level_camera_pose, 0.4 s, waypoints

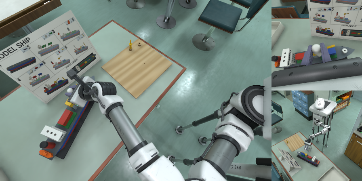R -261 533 237, -76 59 26, 33 0 95, 22. Base. Camera 1625, 3 91 42, 100 -3 0
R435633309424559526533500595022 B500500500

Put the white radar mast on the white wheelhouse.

R415632276421558518522500598012
